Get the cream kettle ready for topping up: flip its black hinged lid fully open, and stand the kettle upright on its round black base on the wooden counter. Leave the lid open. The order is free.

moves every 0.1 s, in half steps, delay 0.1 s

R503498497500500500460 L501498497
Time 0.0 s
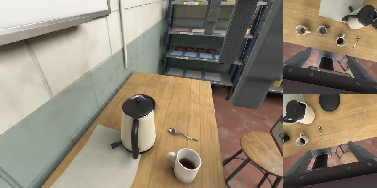C535 R557526383500600500531500595110e601491351 L532524294500600500530500595110e575490261

R506508493500500500460
R509526485499500498460
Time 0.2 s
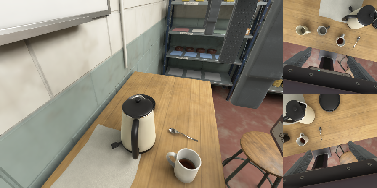C535 R557527382500600500531500595096e602490350 L532524294500600500530500595110e574490262

R505550478500500500460
R498570475503500503480
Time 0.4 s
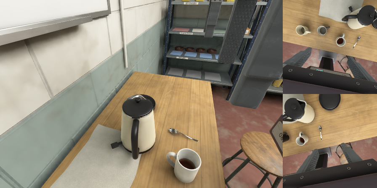C535 R558532380501600500530500595056e606487346 L532524294500600500530500595110e574490262

R486584473506500508500
R475590474508498514500
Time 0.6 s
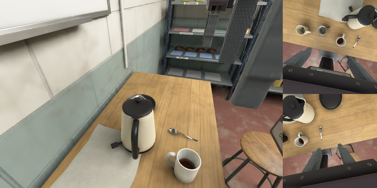C535 R556542378499600502530499595050e610485343 L532524294500600500530500595110e574490262

R467592471509496516500 L502500499
R464590468510494517500
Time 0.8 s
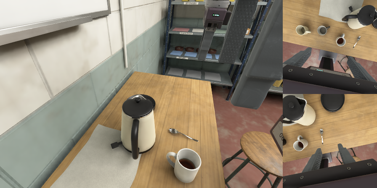C535 R553552375493600505529497596050e612483340 L532524294500600500530500595110e574490262

R461588462508492518500
R460586459507490521500
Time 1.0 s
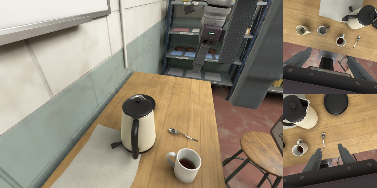C535 R548562371487599508527496596050e613483338 L532524294500600500530500595110e575490262

R457582453507490521500
R458580449505490522500
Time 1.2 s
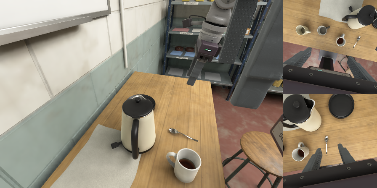C535 R544572367480597510524495597050e612483336 L532524294500600500530500595110e575490262

R455578443504488524500
R453574440504488524500
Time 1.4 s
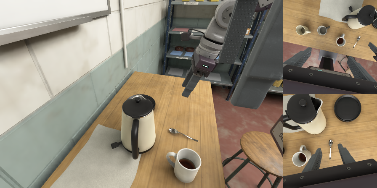C535 R539580361472595511520494598050e610484335 L532524294500600500530500595110e575490262

R452568436502486525500
R449564431500486529500
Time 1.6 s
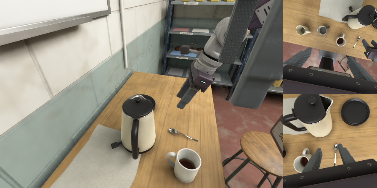C535 R533588354463592511516495599050e606485334 L532524294500600500530500595110e575490262

R448554433500486530500
R449542435499488531500
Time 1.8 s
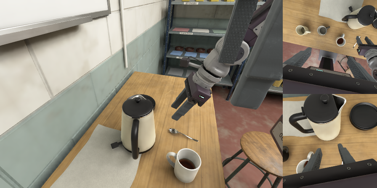C535 R528595348453588509511496599050e601487334 L532524294500600500530500595110e575490262

R448530433497488532500
R447518430496488535500
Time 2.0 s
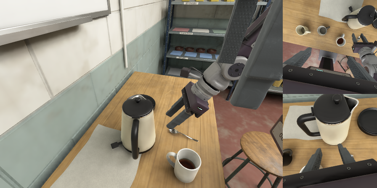C535 R522598341444582507508497600050e596490332 L532524294500600500530500595110e575490262

R445506435494490536500
R445492446492492536500
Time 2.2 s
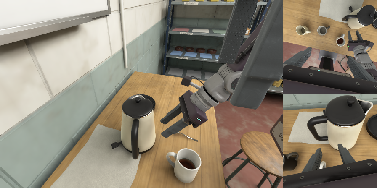C535 R516599335433575503504500600050e592492330 L532524294500600500530500595110e575490262

R449482455494494536500
R459478468494496531500
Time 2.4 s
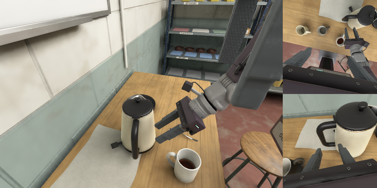C535 R511598330425566500502502600050e588495329 L532524294500600500530500595110e575490262

R469478479494496527500
R479482487496498519500
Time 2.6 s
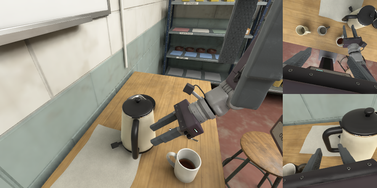C535 R507596327419558498501504600050e586497328 L532524294500600500530500595110e575490262

R488488492498498510500
R496492495500498504500
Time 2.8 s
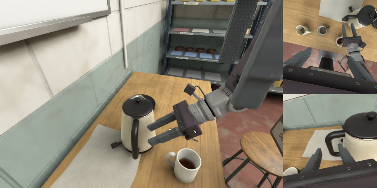C535 R506594327416555497500505600050e585497328 L532524294500600500530500595110e575490261

hold
hold
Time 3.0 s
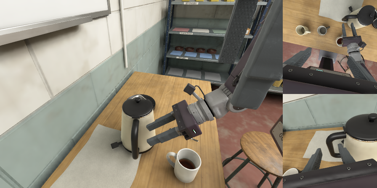C535 R505594326416554497500505600050e585497328 L532524294500600500530500595110e575490261

hold
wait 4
R488506499
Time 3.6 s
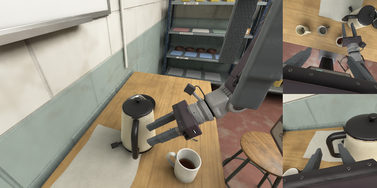C535 R505594326416554497500505600050e585498328 L532524294500600500530500595110e575490261

R471516500
R455526498
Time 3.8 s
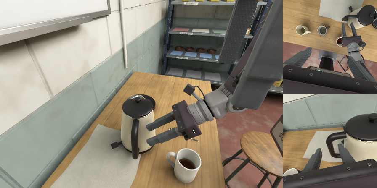C535 R503595326416554497500505600050e583500328 L532524294500600500530500595110e575490262

R449532499
R451532498
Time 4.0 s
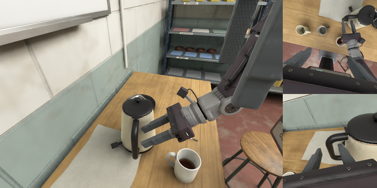C535 R498599326416554497500505600050e579504328 L532524294500600500530500595110e575490262

R457528497 L504498498
R468520497
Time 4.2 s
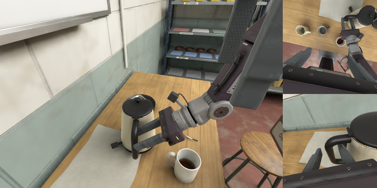C535 R492602326416554497500505600050e575508328 L532524294500600500530500595110e575490261

R479514496
R490506498
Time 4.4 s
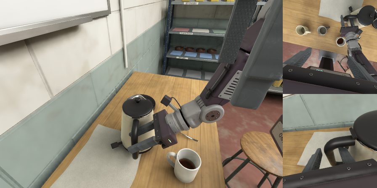C535 R489605326416554497500505600050e574511328 L532524294500600500530500595110e575490261

hold
hold
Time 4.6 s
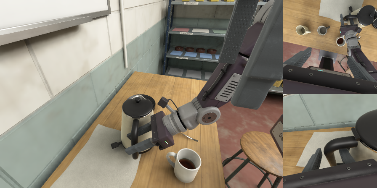C535 R488605326416554497500505600050e573511328 L532524294500600500530500595110e575490261

R502498499500500500460
R502498499500500500460
R502498499500500500460
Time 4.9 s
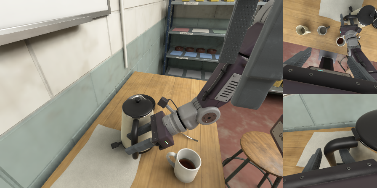C535 R488605326416554497500505600048e573511328 L532524294500600500530500595110e575490261

R502498499500500500468
hold
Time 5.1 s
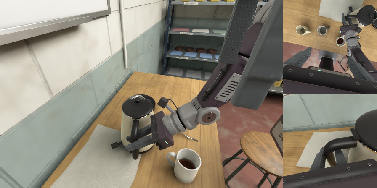C535 R488605326416554497500505600026e573511328 L532524294500600500530500595110e575490261

hold
R502494499
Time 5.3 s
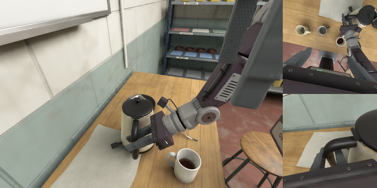C535 R488605326416554497500505600026e573511328 L532524294500600500530500595110e575490261

R502484499503498501500
R503470501504498500500
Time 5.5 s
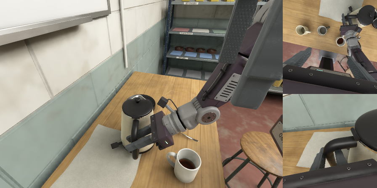C535 R488605326416555496500506600026e574510328 L532524294500600500530500595110e575490261

R502448504509500500500
R502434514516500502500
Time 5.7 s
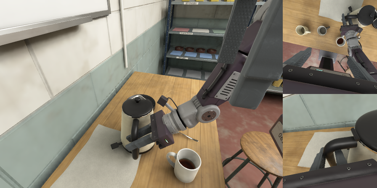C535 R488603326417555494499508600027e576508329 L532524294500600500530500595110e575490261

R506440543518500501500
R508454573
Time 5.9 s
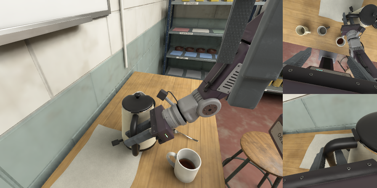C535 R488596328416555496499505600027e579504330 L532524294500600500530500595110e575490261

R505472594512500501500
R503486604
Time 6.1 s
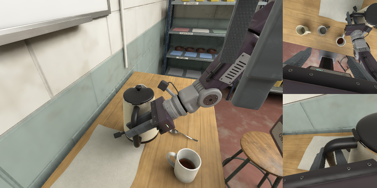C535 R489593336416555496499505600027e581502336 L532524294500600500530500595110e575490261

R503492606
R504492603
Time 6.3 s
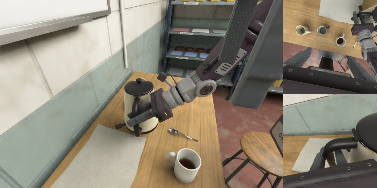C535 R489593347416555496498504600027e581503342 L532524295500600500530500595110e575490261

R505490601515504500500
R506490598518504501500
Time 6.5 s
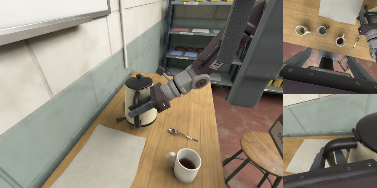C535 R489594359416555496499504600027e582505348 L532524295500600500530500595110e575490261

R505490594
R505492590
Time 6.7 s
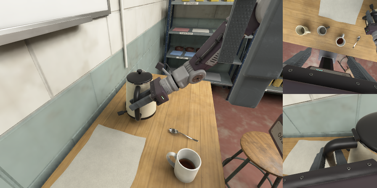C535 R489594369416554499499502600027e583507354 L532524295500600500530500595110e575490261

R504492577
R504490562
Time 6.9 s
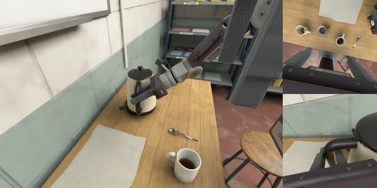C535 R490594378416555498499502600027e583509358 L532524295500600500530500595110e575490261

R503488542
R503488527
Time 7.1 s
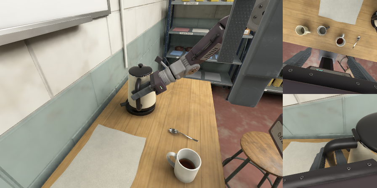C535 R490594384416554499500502600027e584510361 L532524295500600500530500595110e575490261

R502488514
hold
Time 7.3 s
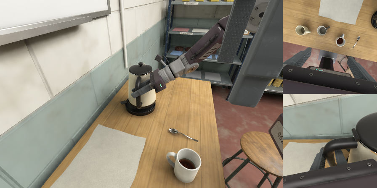C535 R490594387416554499500502600027e584511362 L532524295500600500530500595110e575490261

hold
hold
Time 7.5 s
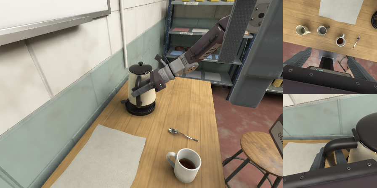C535 R490594387416554499500501600027e584511362 L532524295500600500530500595110e575490261

R504490498513500499500
R504492498
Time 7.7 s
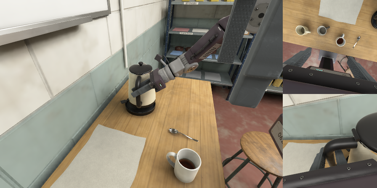C535 R490594387416554499500501600027e584511361 L532524295500600500530500595110e575490261

R504500498510496502500
R505512496504492505500
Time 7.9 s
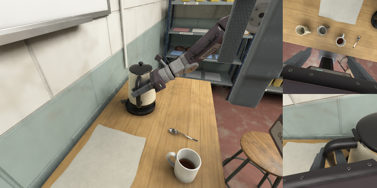C535 R490595387416554500500500600027e584512362 L532524295500600500530500595110e575490261

R504516500504492505500
R504514500508496503500
